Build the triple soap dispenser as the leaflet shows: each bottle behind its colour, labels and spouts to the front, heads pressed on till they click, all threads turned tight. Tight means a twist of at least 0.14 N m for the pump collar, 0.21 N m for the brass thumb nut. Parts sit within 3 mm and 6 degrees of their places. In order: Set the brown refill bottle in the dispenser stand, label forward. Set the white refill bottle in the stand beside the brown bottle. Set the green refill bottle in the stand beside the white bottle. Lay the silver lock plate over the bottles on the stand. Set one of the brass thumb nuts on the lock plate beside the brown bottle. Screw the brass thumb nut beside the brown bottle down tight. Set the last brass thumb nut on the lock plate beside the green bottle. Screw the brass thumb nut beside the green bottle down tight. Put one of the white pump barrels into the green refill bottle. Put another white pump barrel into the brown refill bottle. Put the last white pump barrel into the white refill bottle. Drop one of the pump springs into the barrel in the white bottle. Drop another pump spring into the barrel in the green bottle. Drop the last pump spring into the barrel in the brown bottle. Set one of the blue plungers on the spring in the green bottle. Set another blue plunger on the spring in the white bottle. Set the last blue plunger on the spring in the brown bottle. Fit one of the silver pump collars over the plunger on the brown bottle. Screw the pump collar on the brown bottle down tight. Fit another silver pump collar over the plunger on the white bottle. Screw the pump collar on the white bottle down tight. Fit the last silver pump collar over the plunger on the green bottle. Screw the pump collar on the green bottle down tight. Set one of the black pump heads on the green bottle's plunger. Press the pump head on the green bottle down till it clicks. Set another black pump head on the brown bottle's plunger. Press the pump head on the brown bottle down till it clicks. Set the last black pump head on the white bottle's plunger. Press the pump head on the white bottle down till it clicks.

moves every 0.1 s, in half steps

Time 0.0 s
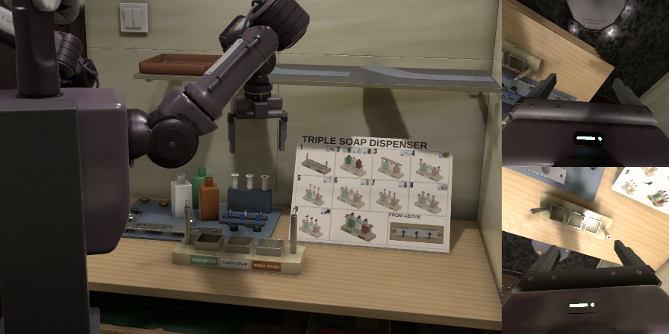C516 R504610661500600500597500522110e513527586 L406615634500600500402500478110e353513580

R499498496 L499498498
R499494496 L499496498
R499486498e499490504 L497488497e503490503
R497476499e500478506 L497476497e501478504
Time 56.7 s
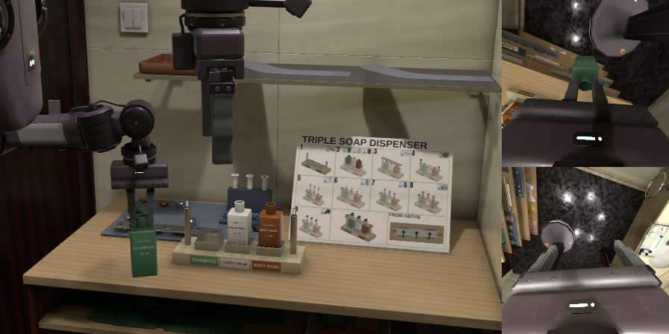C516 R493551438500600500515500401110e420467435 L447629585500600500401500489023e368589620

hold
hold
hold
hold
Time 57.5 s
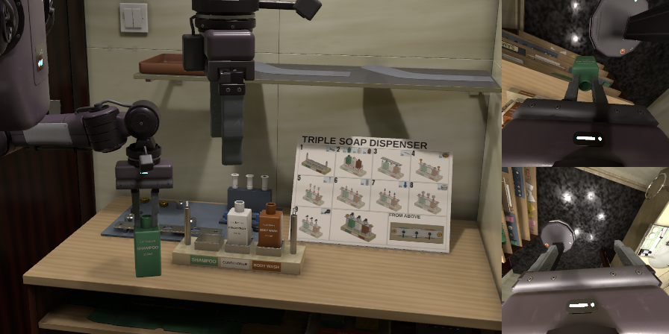C516 R495551439499600500515500401110e420468435 L448630586500600499401500489023e368589620

L509502541500506500500
L514504561500508500500
L521508575500510500500
L528510588500512500500
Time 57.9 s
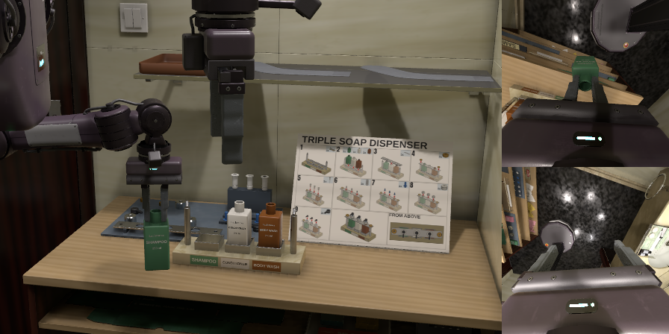C516 R494551438500600500515500401110e419468435 L452631598499600499400499495023e367590614

L532510593502514499500
L533510595502514499500
L533508595501512497500
L530508593499512498500
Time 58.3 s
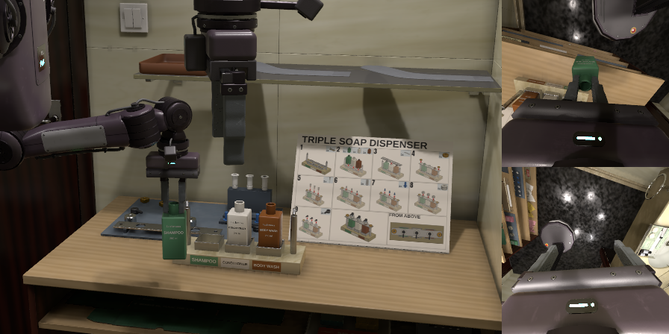C516 R495551439500600500515500401110e420468435 L460633619500600499400500505023e373593607

L528508594500514500500
L530508593502514499500
L532510593502512499500
L532510593502512499500
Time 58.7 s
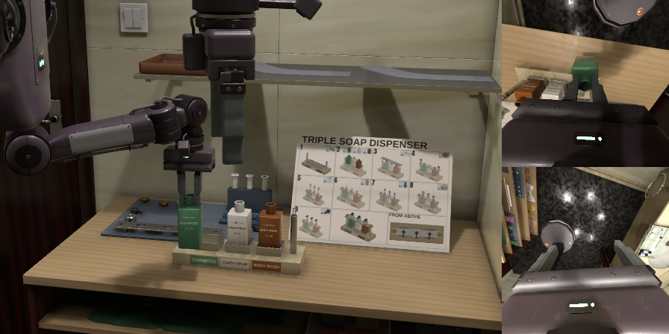C516 R494551439500600500515500401110e419468435 L467636640499600499401499515023e386595605

L530508593502514499500
L526506588500512500500
L524506578499510498500
L518506561501508497500
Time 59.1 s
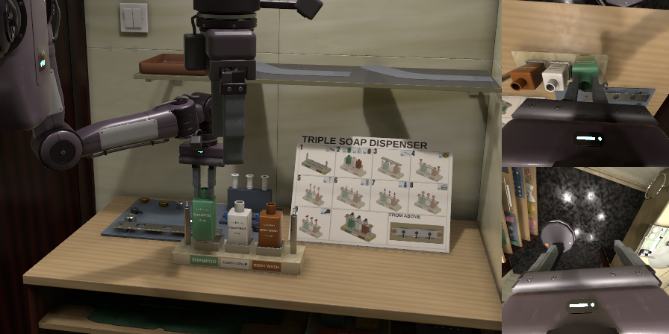C516 R495551439500600500515500401110e419468435 L473638659499600499403500525023e400594610

L512504545502506499500
L506500523
hold
L497498499
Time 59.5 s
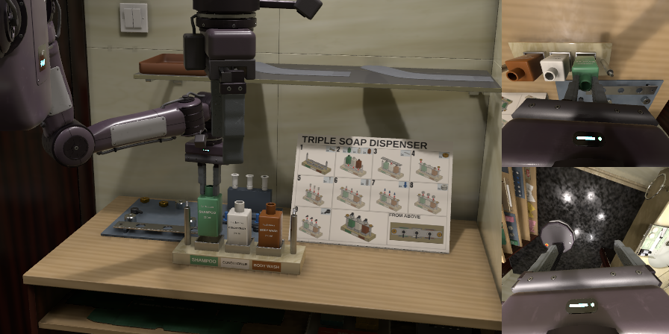C516 R495551439500600500515500401110e419468435 L475639665500600500404500527023e403593612

hold
hold
hold
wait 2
L497498499
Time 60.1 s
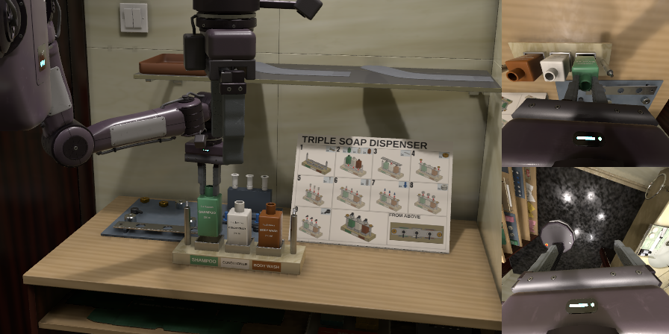C516 R495551439500600500515500401110e419468435 L475639665500600500404500527023e403593612

hold
hold
hold
L496510501500502500500
L496520501
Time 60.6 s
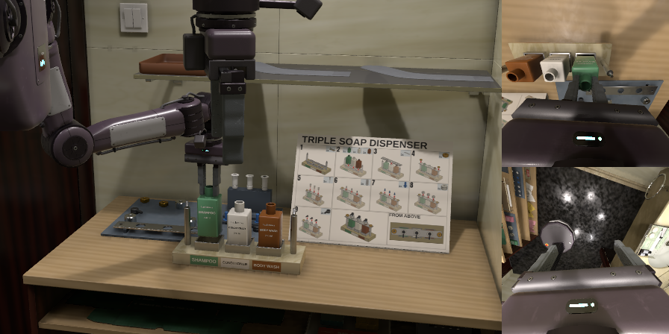C516 R494551439500600500515500401110e419468435 L475639665499600500404500528023e403593612

L496522501
L498520501
L498524501
L498526501
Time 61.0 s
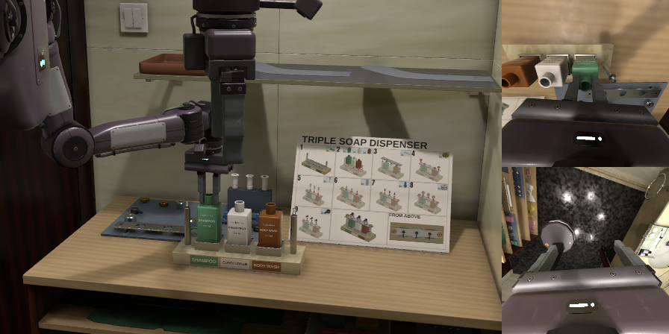C516 R495551439500600500515500401110e419468435 L475645664499600500404499528023e403593611

L498516501
hold
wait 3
L496500501
L496502501499500498516
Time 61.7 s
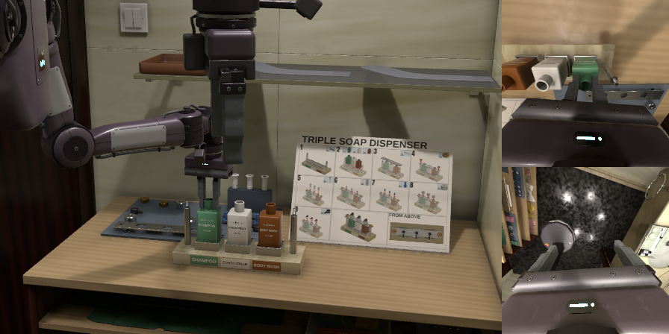C516 R494551439500600500515500401110e419468435 L475647665499600500404500528023e404593610

hold
hold
hold
hold
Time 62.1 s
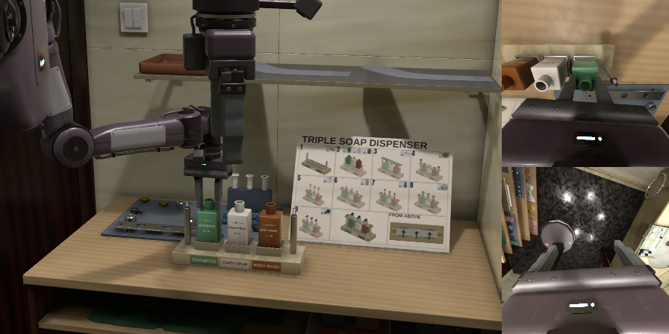C516 R494551439500600500515500401110e419468435 L475648665500600499404500528039e404593610

hold
hold
hold
L498478501
L497460503
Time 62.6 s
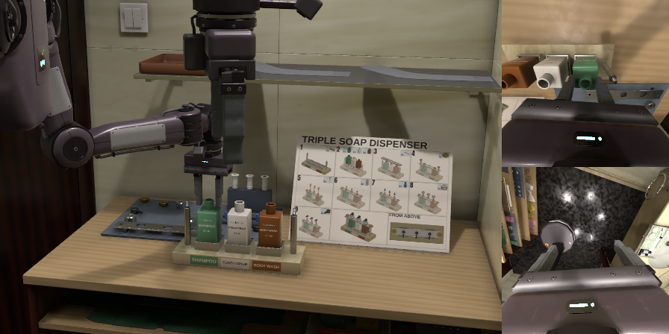C516 R495551439500600500515500401110e419468435 L475644665500600500404500528039e403593610

L495464515505502496500
L493476528510506492504
L487492541511518494500
L481508547509528495508
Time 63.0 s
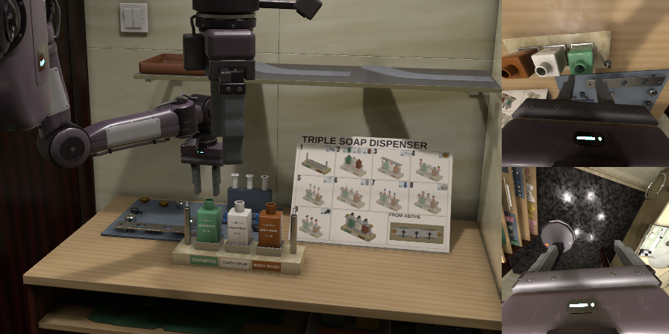C516 R494551439500600500515500401110e419468435 L474640670504600505406502535039e401593611

L477520547506532498500
L474524539504534501511
L472526534503536501500
L471528530501536504503
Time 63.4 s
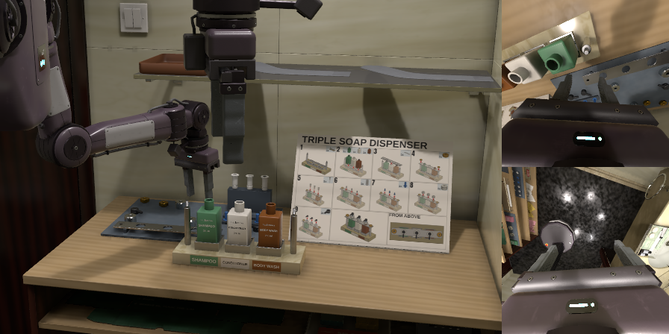C516 R495551439500600500515500401110e419468435 L467646680506600507421501561053e401593611

L471528530501536504500
L471528530501536504504
L472528529499536504500
L472528529499536504500
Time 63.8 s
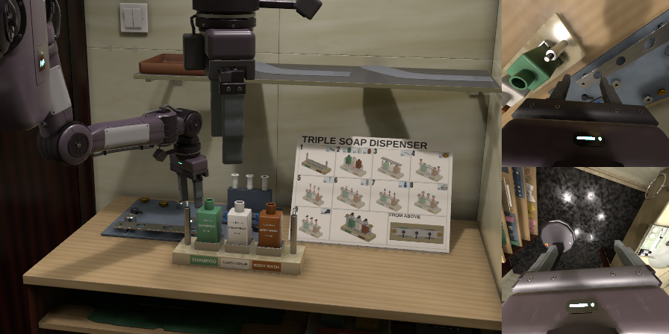C516 R494551439500600500515500401110e419468435 L461653687504600505441498581057e401593613

L474528527499536504500
L471528526499536504500
L472528527499536503500
L472528527499536503500
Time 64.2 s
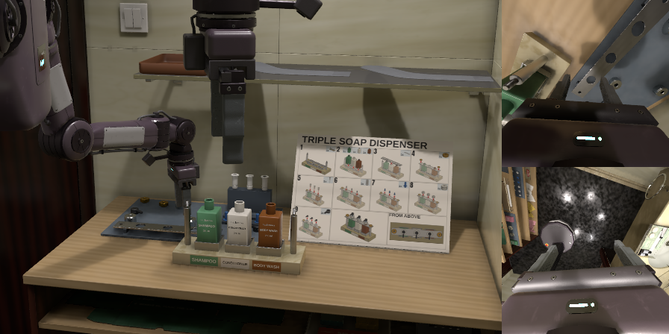C516 R494551439500600500515500401110e419468435 L455660692503600503466498594057e401592618

L474528527499536503500
L471528526499536503500
L471528526499534503500
L471528526499534503500
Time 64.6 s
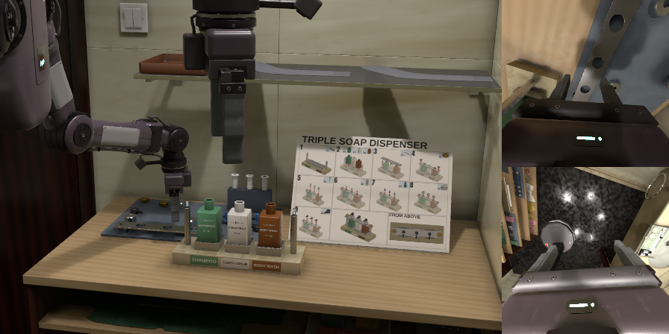C516 R494551439500600500515500401110e419468435 L449667698501600502494498600057e400590625

L475526524499534503500
L476524522499532503500
L479520518499526503500
L486514514498518501500
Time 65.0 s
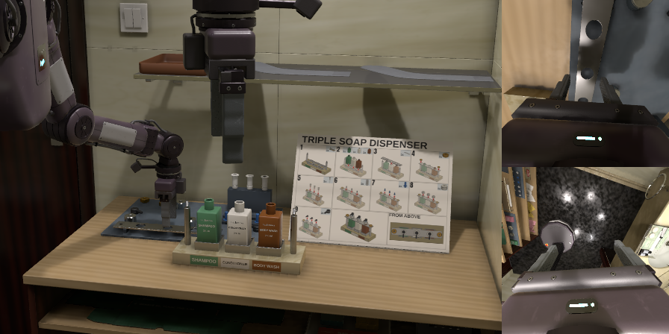C516 R494551439500600500515500401110e419468435 L445672703499600500516500599057e399586633

L491506505
hold
L497498499
hold
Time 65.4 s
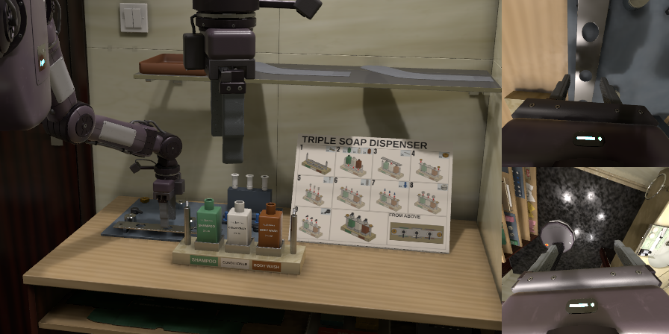C516 R494551439500600500515500401110e419468435 L444672703500600500518500598057e399586634

hold
L498508501
L496518501
L494520502500502500500
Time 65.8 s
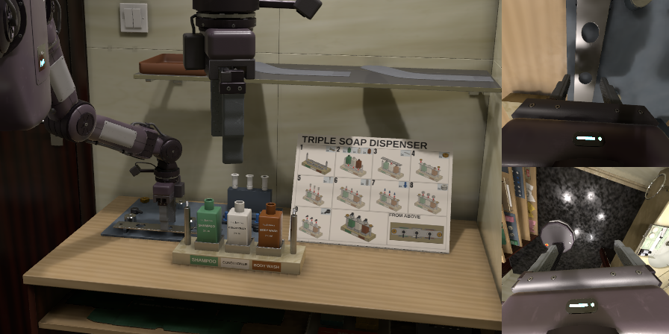C516 R494551439500600500515500401110e419468435 L444675704499600500518500598057e399585635

L496516499
L497510499
hold
hold
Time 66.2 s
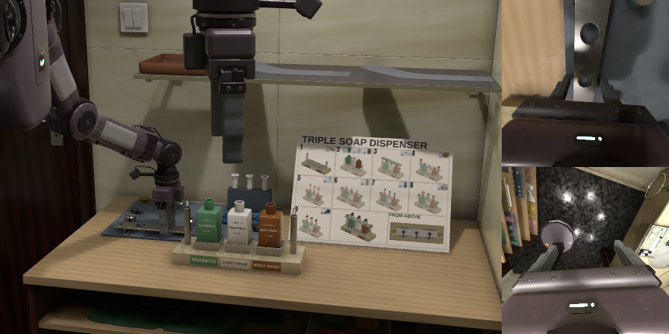C516 R494551439500600500515500401110e419468435 L444677704499600500519500598057e400584636

L499498498502500499481
hold
L497498499
hold
hold
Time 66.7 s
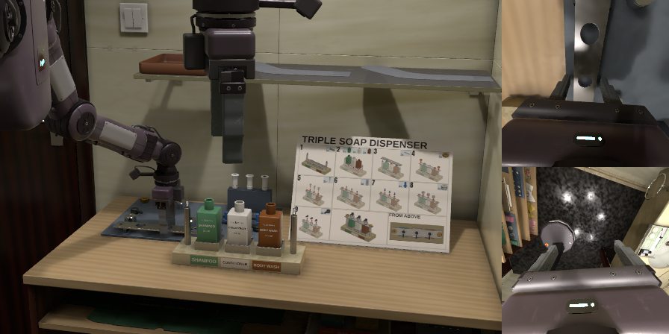C516 R494551439500600500515500401110e419468435 L444677704500600501519499598057e399584636

hold
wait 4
L499498498500500500493
L499498498500500500504
hold
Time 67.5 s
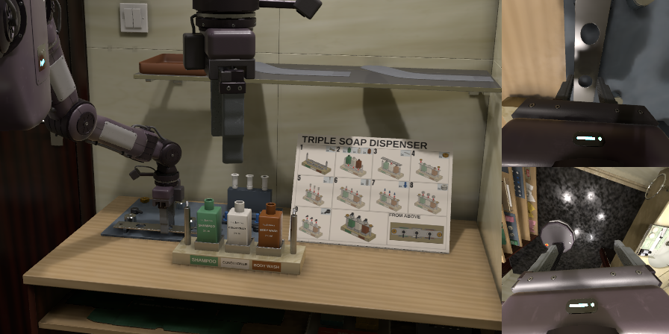C516 R494551439500600500515500401110e419468435 L444677704499600501519500598044e399584636

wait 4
L498498501
L500496500
L503478497
L511456490
L530440476
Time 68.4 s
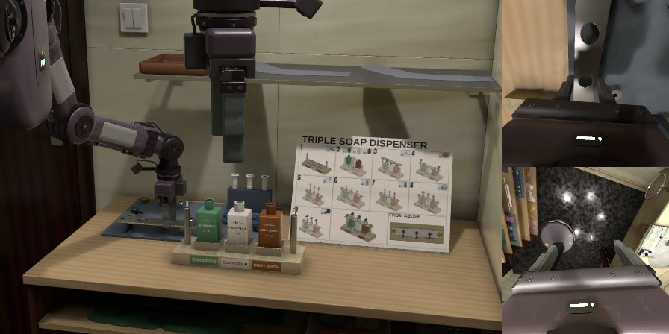C516 R495551439500600500515500401110e419468435 L446671702499600501519500598044e399586634

L548430463
L562430454
L569438449
L572442448500502500500
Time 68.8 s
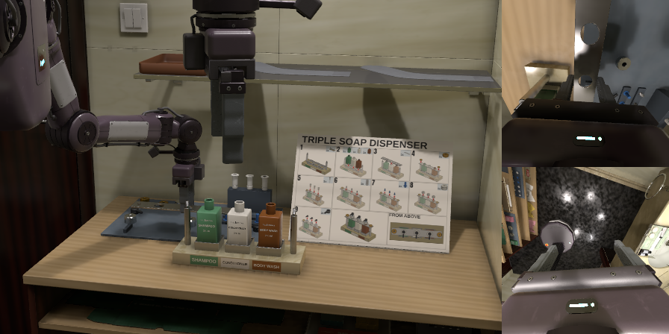C516 R495551439500600500515500401110e419468435 L461657692499600501519499598044e402589626

L572442448
L572444448
L571446444
L569448438
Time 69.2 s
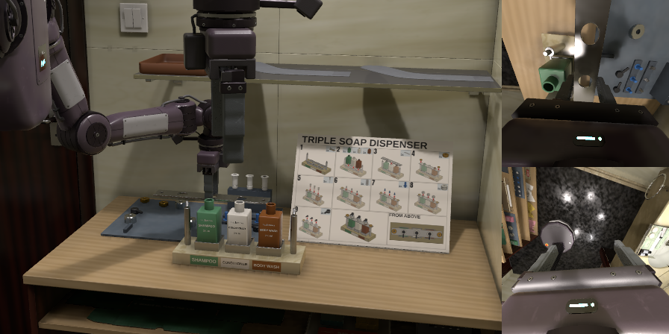C516 R495551439500600500515500401110e419468435 L475647682499600501519499598044e410589621

L568454435499502498500
L564466432
L556480431
L541492442
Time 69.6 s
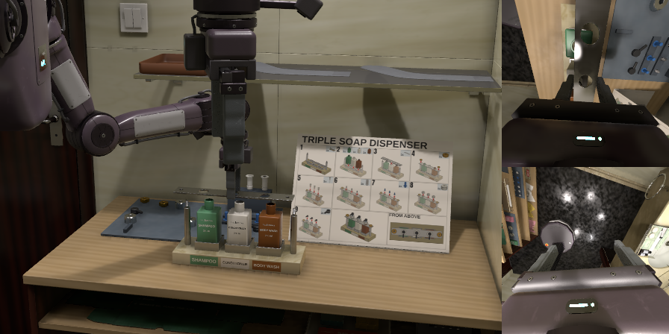C516 R495551439500600500515500401110e419468435 L491640665500600501520499598044e415588617

L528496460
L512496481
hold
L498498501
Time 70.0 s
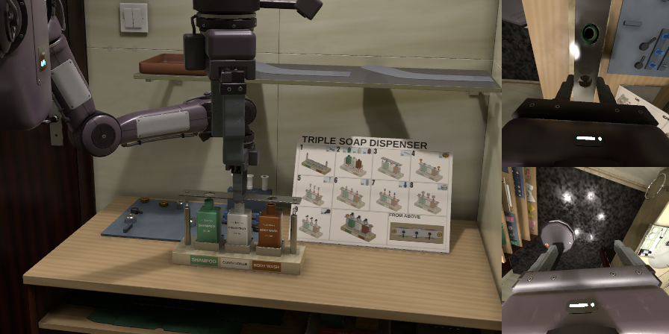C516 R495551439500600500515500401110e419468435 L494640661500600501520499598044e417588615

hold
L496498501
L496502501512498498500
L496506499522498496500
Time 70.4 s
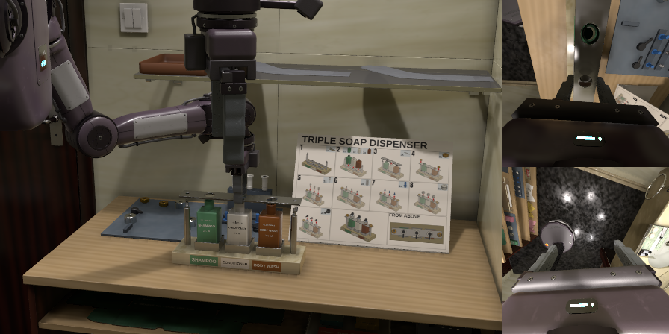C516 R495551439500600500515500401110e419468435 L494641661501600507519493598044e415589616

L495508498526500495500
L496506499524500495500
L496504501
L499502503
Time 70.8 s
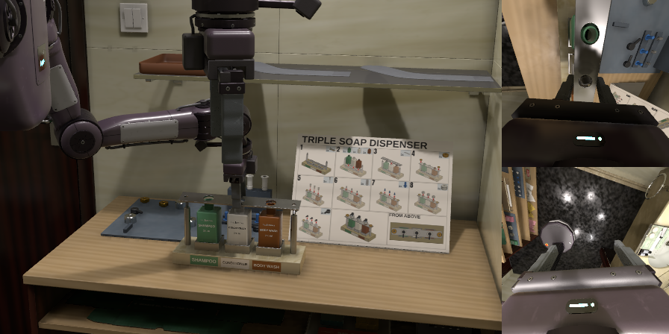C516 R494551439500600500515500401110e419468435 L494642661503598520519480596044e407590620

L501500504
L499500504
L497500503492500501500
L496498501482500502500
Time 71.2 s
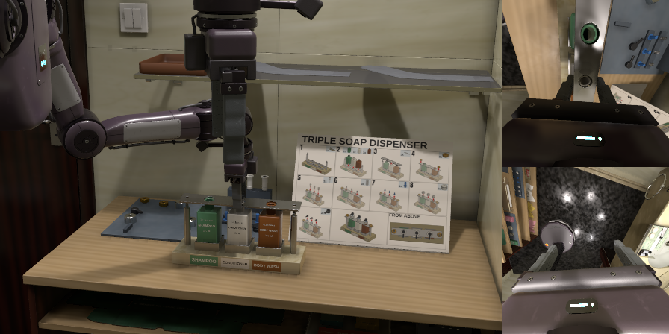C516 R495551439500600500515500401110e419468435 L494643662502599515519485597044e409590620

L497498499476500505500
L497500497474500505500
L499498496482500504500
hold
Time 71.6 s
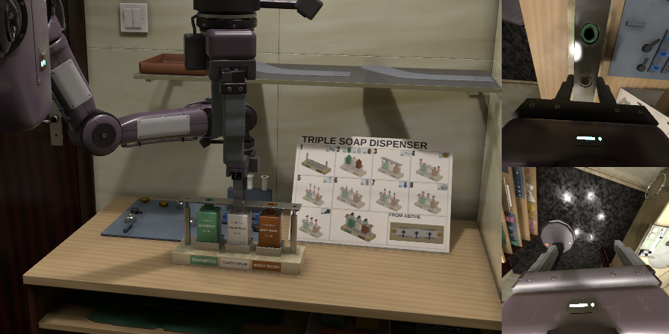C516 R495551439500600500515500401110e419468435 L494644661499600500519500598044e417588616

hold
hold
hold
hold
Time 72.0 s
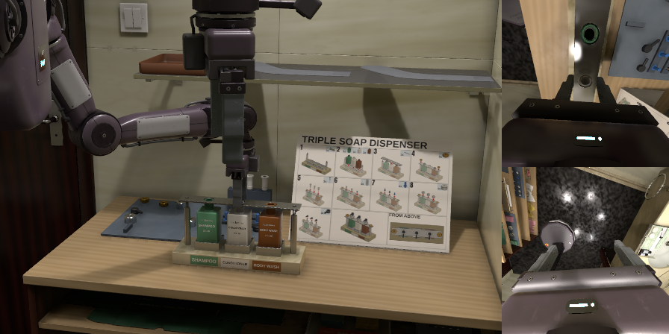C516 R494551439500600500515500401110e419468435 L494644661499600500519500598044e417588616

L498500501499500498500
hold
L498502501
L498504501
